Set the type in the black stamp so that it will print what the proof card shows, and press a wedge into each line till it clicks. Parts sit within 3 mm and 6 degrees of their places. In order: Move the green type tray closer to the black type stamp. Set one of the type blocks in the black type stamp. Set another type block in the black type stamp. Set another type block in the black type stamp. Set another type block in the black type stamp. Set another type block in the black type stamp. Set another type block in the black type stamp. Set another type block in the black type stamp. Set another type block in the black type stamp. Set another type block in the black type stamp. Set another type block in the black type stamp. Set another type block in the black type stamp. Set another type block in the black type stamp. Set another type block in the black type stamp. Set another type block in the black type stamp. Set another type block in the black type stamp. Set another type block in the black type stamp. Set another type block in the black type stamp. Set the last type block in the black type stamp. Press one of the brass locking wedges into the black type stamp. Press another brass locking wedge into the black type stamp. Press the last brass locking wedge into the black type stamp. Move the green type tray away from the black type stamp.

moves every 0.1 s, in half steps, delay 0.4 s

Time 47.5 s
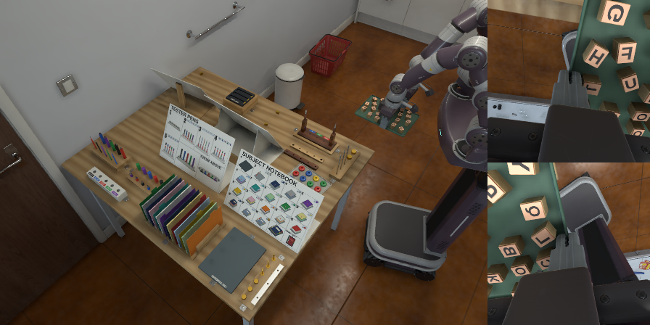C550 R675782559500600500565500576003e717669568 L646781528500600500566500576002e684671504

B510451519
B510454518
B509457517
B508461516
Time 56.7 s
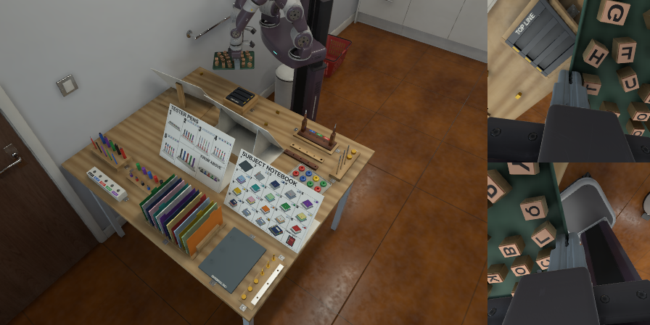C550 R485803715501600500502500600003e511689745 L482802673501600500503500600002e525693677

R450562500499530502500 L411564513501528503500
R450564500501528503500 L411566513500528504500
R451566498501528503500 L414566512500528504500
R453566497499526502500 L420568513500526504500
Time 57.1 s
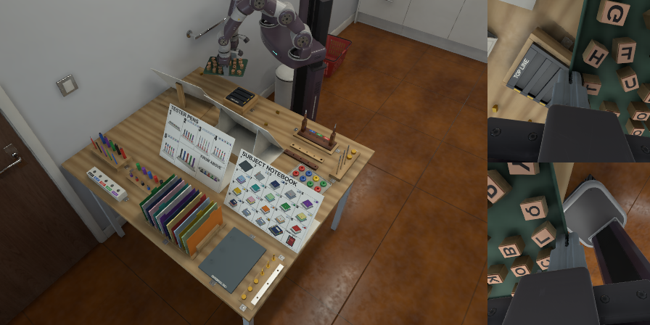C550 R474816716501600500521500598003e499697738 L464815675502600500522499598002e510706677

R464570497499522502500 L439572510500520504500
R475574498500516500500 L457576507500514504500
R489568500 L479570504500508504500
R497558501 L493558501
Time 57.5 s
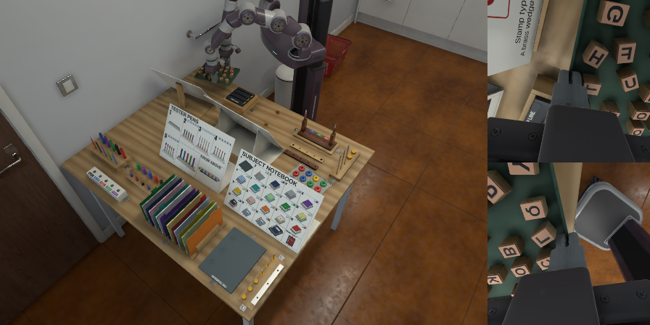C550 R464830715501600500541500591003e487709733 L445829678502600500541499591002e497726679

R502544501 L500544500
R504536502 L502536501
R502528501 L500528500
R502522501 L501522498
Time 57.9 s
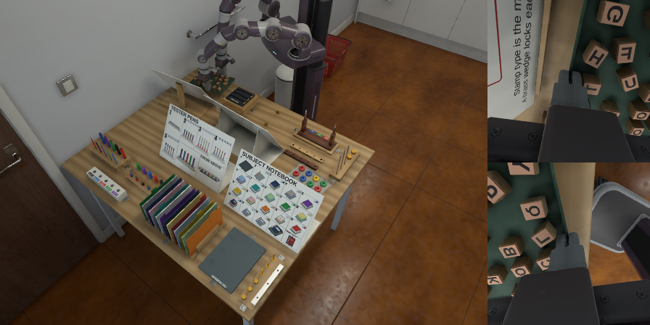C550 R458845715501600500550499587003e479722729 L435845679502600500550499586002e490746680

R502510501 L501510498
R504502502 L503502499499502502500
hold
R504496502500502500500
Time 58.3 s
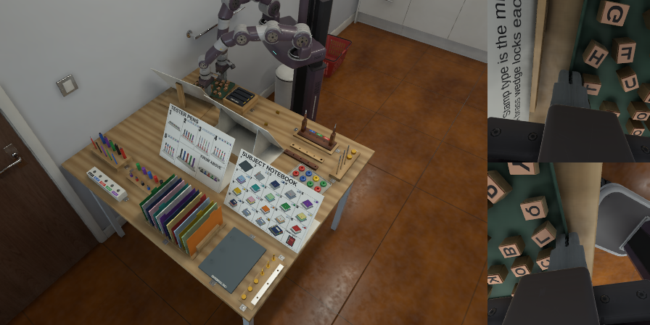C550 R458854715501600500550500587003e476730728 L435854679502600500551499586002e490754680

R504498502
R502502501 L503500499
R502504501 L503504499
R504506502 L503506499
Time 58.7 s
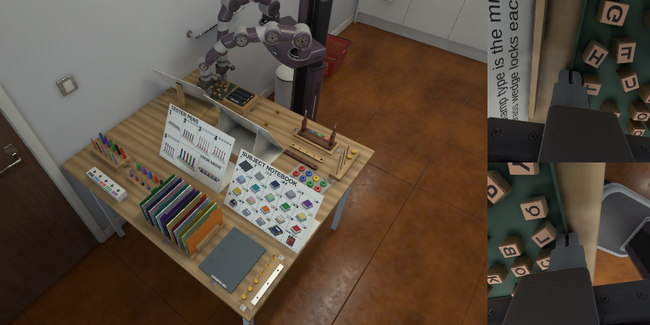C550 R458856715501600500550500586003e475732727 L435855679501600500551499586002e490755680

R502496501 L503494499
hold
R502494501
hold
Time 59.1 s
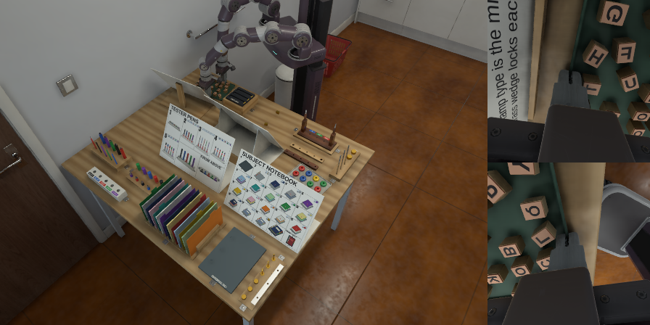C550 R458856715500600500550500586003e475732727 L435856679500600501551500586002e490755680

hold
hold
R504500502 L503498499
L503500499
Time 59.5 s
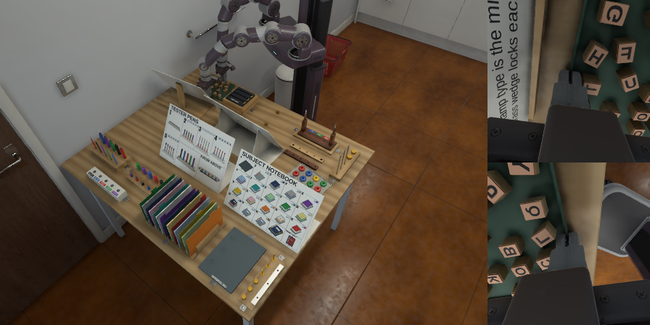C550 R457856715501600500550500586003e475732727 L435856679501600500551499586002e490755680

R504502502 L503502499
R502504501 L503502499
hold
hold
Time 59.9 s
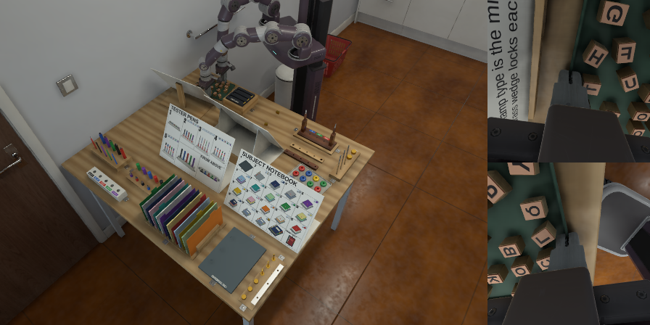C550 R458856715501600500551500586003e475732727 L435856679500600500551499586002e490755680

hold
L503500497499500497510
L505500498499500497507
hold
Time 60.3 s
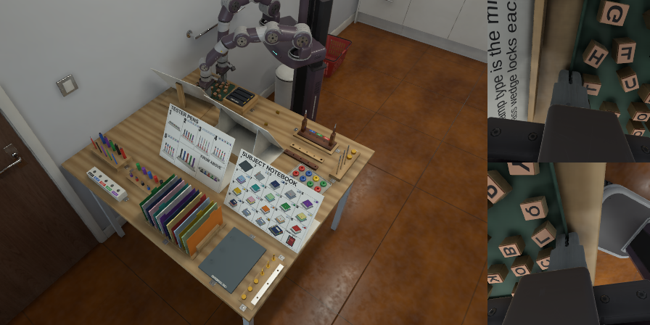C550 R458857715500600500551500586003e475732727 L435856680499600501551500586002e490756680

L502498501498500499500
L502490501
L502476501
R504500502500500500510 L502462501
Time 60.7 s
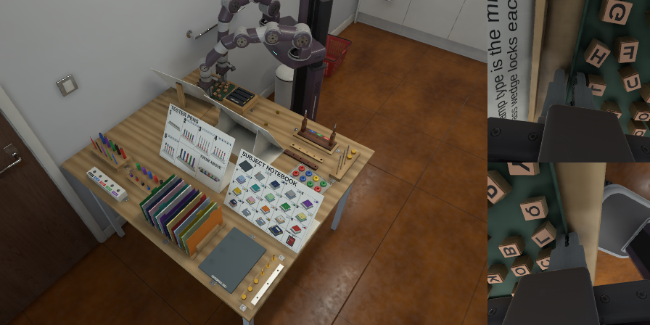C550 R458857715500600500551500586003e475732727 L435857679500600501551499586009e490756679

R504500502500500500507 L504454502
R504494502 L512444497500498500503
R504480502 L528438491500494500500
R503464499 L554440478500486500506
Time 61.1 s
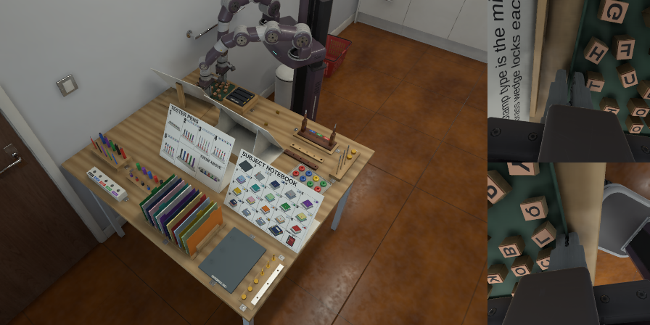C550 R458857715500600500551500586003e475732727 L435854679500600500551500586009e490754680

R503452499 L583448465499478497500
R503452493500484500503 L605456455499472497505
R505458483500456500500 L612460454501470498500
R508470471501426498506 L611460451501470498500
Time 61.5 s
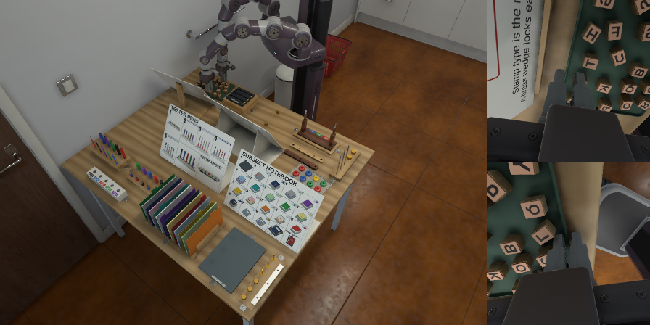C550 R458854715500600500551500586009e476731727 L438843678500600500549500587018e491743679

R512484464501400498500 L611460453500472496500
R512494457500384500503 L613460452500472496500
R513498456500380500500 L612460454499470497500
R513496456500382500504 L612458454499470497500
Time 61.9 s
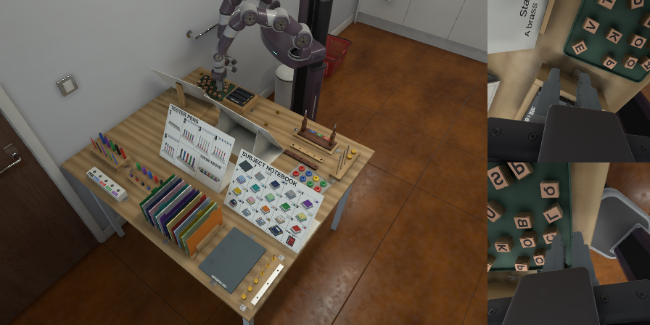C550 R458845713500600500532500595017e479723729 L459834669499600500531500595023e500722674

R512496457500384500500 L612458454499470497500
R511498465499402502500 L612460454501470498500
R507504475499428502500 L612460454501470498500
R506504487500458500500 L612460454500470496500
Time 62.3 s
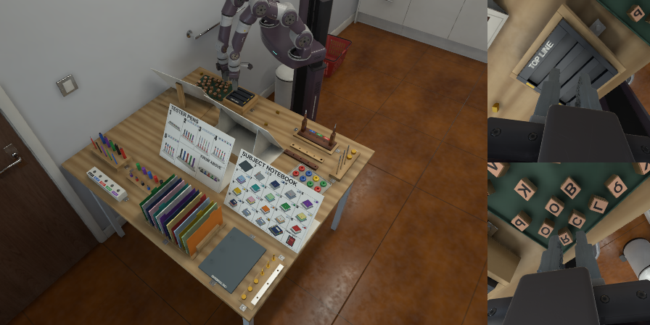C550 R460844704501600501453500588024e482723724 L481825659500600500511500599023e512708668

R502502495 L611460453500470496500
L611460453499472497500
L612460454497472497500
L612458455497470497500
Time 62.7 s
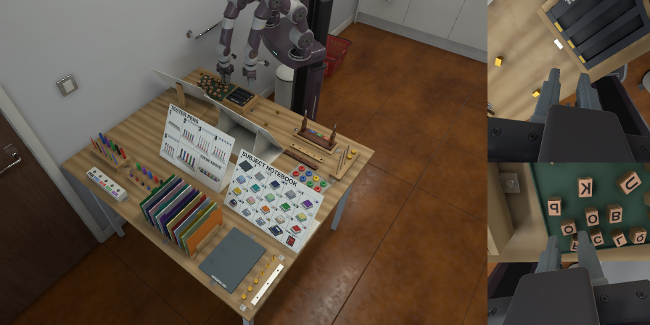C550 R462845697500600501410499543024e485725720 L504817650500600501490499599023e528697662

L612458454499470497500
L612458454500470496500
R501498503 L614460454498470495500
L612460455498470495500
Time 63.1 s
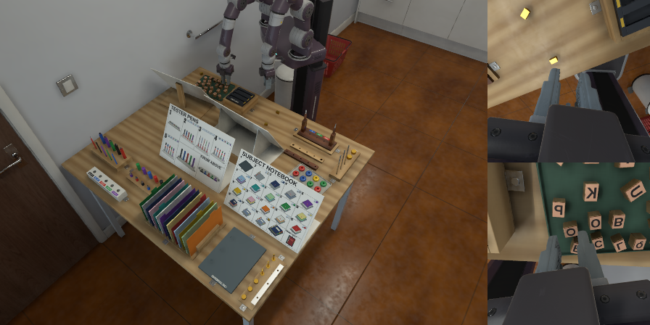C550 R462845696500600501408500540024e485725719 L526809640500600501470499595023e545689660

L613458456500470496500
L613458456500472496500
L609460456498472495500
L590474465498478495500
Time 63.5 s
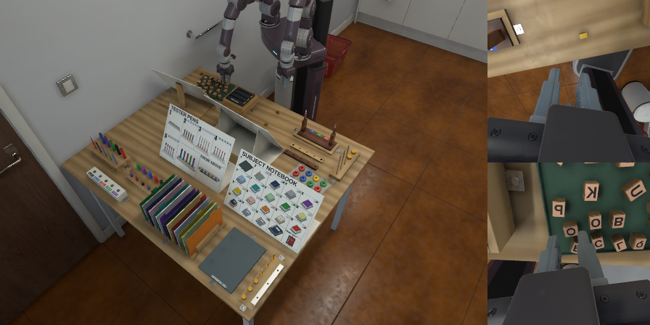C550 R462845696500600501408500540024e485725719 L548801630499600501450499587023e561684663

L563494477500484496500
L533508490
L514506498
hold
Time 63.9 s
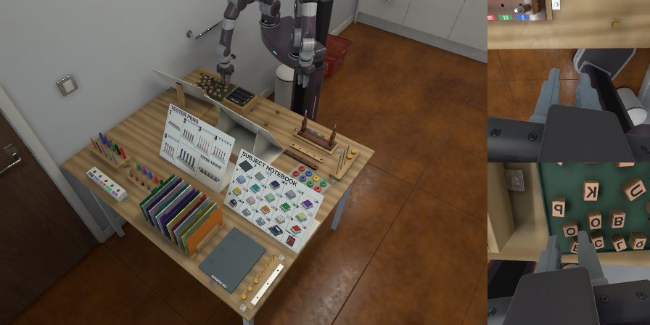C550 R462845696500600501408500540024e485725719 L570793621499600501434499575023e569682665

hold
L501498503
R500506504
R498520505498498499500
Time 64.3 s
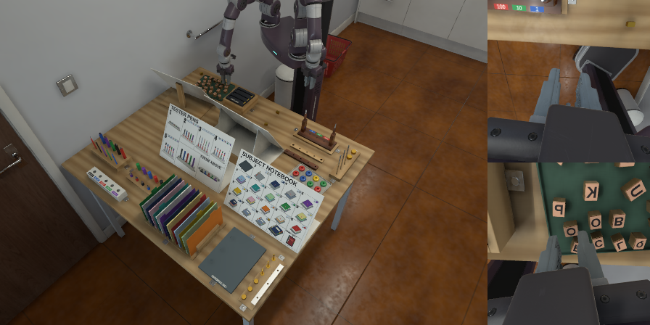C550 R462845696500600501408500540024e485725719 L576794619501600501431499572023e571682662

R498530505
R498530505
R498526504
R499522502
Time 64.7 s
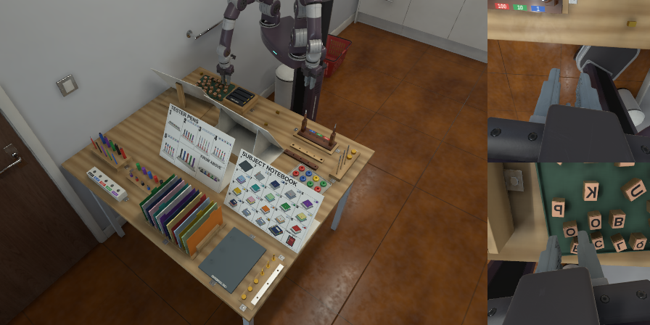C550 R462845697500600501408499540024e485726719 L576794619501600501431500572023e571682662

R502514501
R500506500499498502500
R501500503499498502489
hold
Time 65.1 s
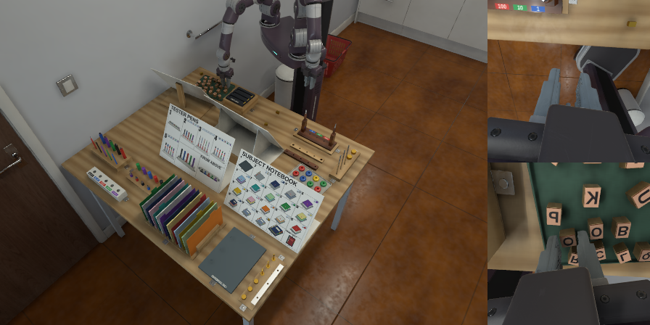C550 R462852697501600501408500539024e482731718 L576794619501600501431500572023e571682662

hold
hold
R499492502
R501478503
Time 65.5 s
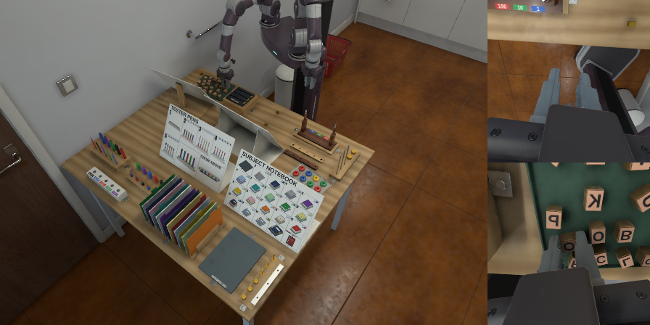C550 R462854697500600501408500538019e482733718 L576794618501600501431500572023e571682662

R501462503
R502450501
R505440498500510500500
R510434493498524499500
R519440482496552500500
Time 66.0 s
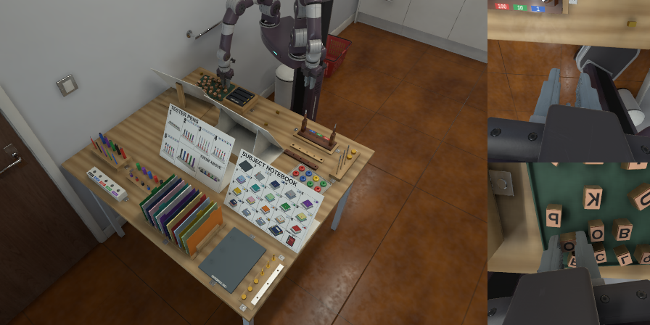C550 R462853697500600501408500538019e483731718 L576794618501600501431500572023e571682662

R532454468496584500500
R540468459493604501500
R542472455489610500500
R542476455487612499500
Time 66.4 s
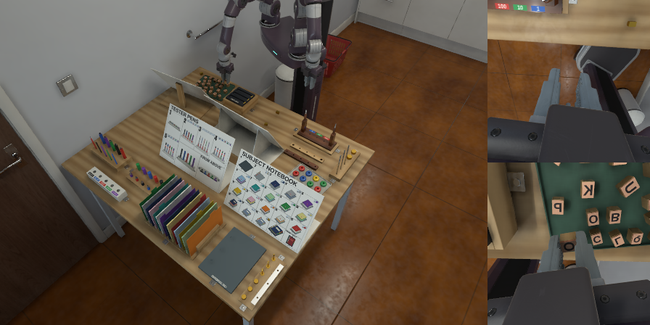C550 R462840696499600500411499545019e486721721 L576794619501600501431500572023e571682662

R543482453486612496500
R543488453486610496500
R542492455485608494500
R536500463487588494500
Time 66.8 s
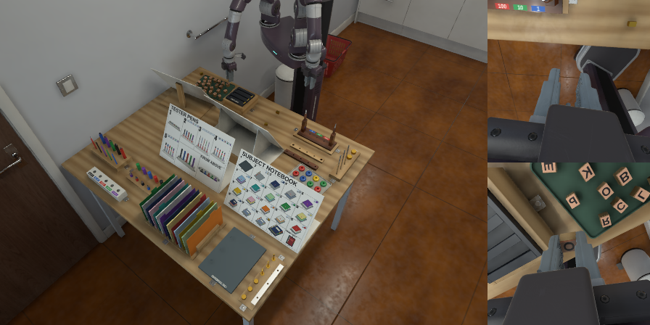C550 R468833689497600497451501587019e494715719 L576794619501600501431500572023e571682662

R525508474491560496500
R513512486495532498500
R505506498496514498500
R501500503
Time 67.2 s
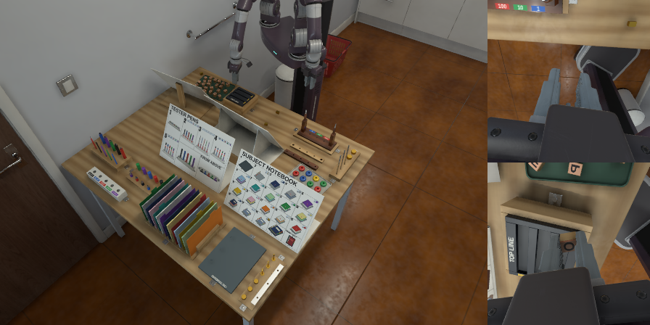C550 R478830678493599491536511593019e501714715 L576794618501600501431500572023e571682662

hold
hold
R501500503
R499506502
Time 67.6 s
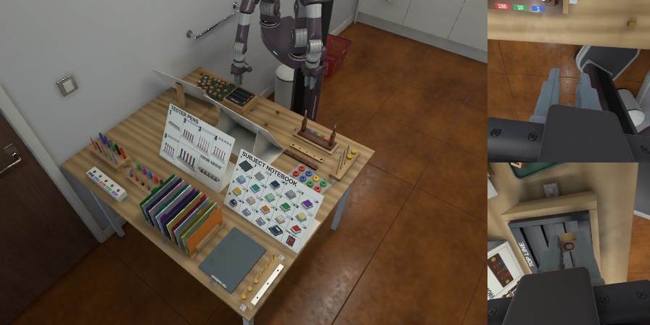C550 R481832674492599489562514577019e503715713 L576794618501600501431500572023e571682663

R499510502
R499510502
R501510503
R501510503
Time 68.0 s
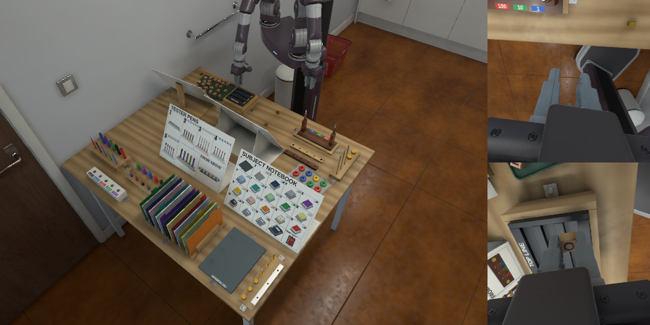C550 R481832674492599489562514577019e503715713 L576794619501600501431500572023e571682662

R500510500
R500510500
R499512502
R501510503
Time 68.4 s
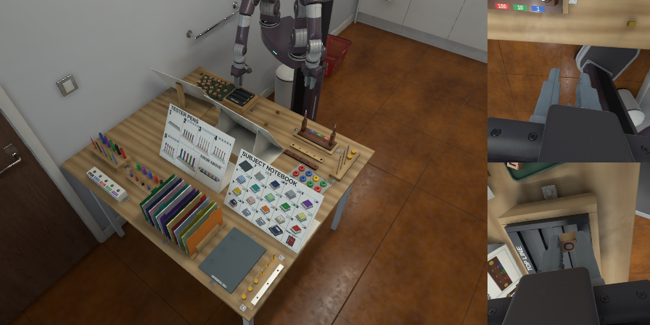C550 R481834674492599489562514577019e502717712 L576794619501600501431500572023e571682662

R501508503499500502500
R502506505
R504504506
R502502505505500498500
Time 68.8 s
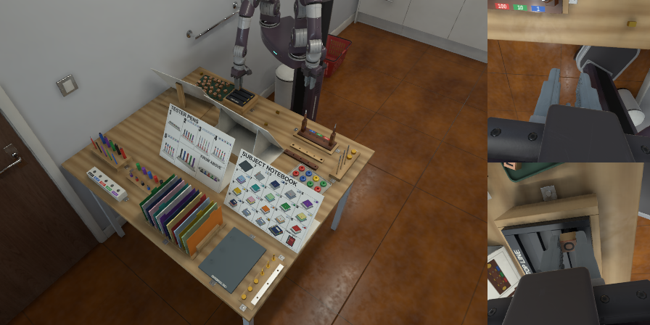C550 R481837674492599489562514577019e502719711 L576794619501600501431500572023e571682662

R501502503510500491500
R501506503512500488500
R502508501512500488500
R499506502510498491500
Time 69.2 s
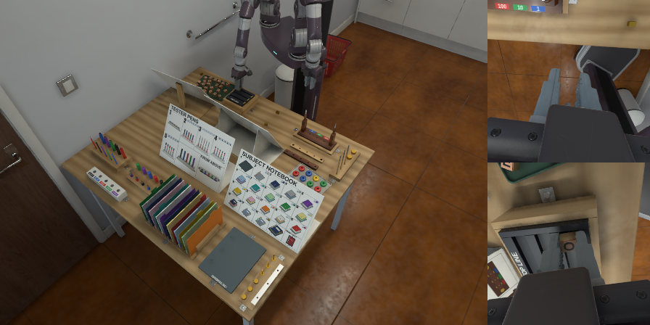C550 R482838674491599489562514577019e502720711 L576794619501600501431500572023e571682662

R496504505506500496500
R495500507
R498500505500500500500
hold
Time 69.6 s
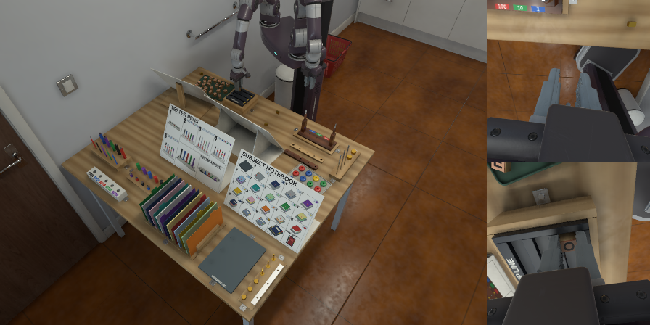C550 R481840674499600498563502578019e500723709 L576794618501600501431500572023e571682663

hold
R499500502500500500510
R499500502500500500506
hold
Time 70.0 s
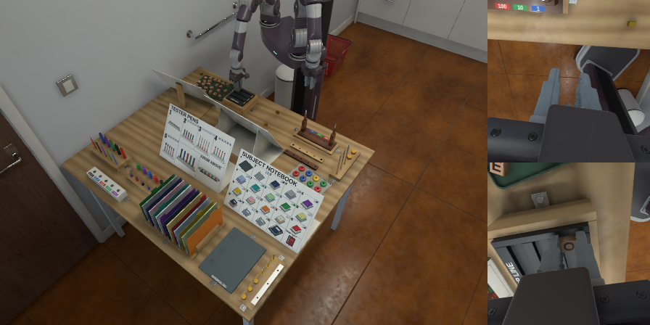C550 R481840675500600500563500578019e499724708 L576794619501600501431500572023e571682663

hold
R501490503
R501470503
R494454504500504500500
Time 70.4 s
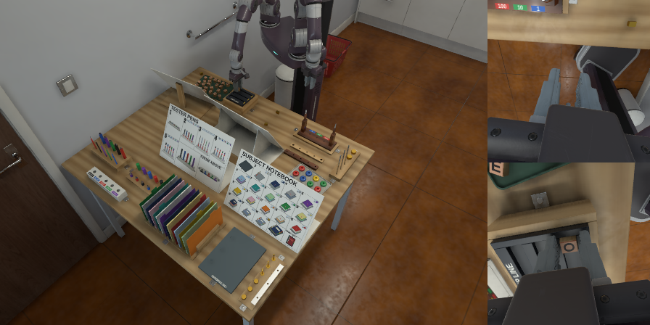C550 R481840675500600500562500578028e499724708 L576794619501600501431500572023e571682662

R470458513500518500500
R445476526500536500500
R417496535500552500500
R399512541500562500500
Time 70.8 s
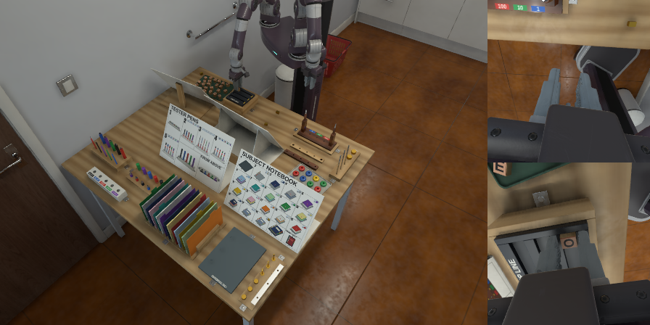C550 R481838675500600500562500578025e499723709 L576794618501600501431500572023e571682662

R392520542500566500500
R394522543500568500500
R394524543500568500500
R394524543501568503500
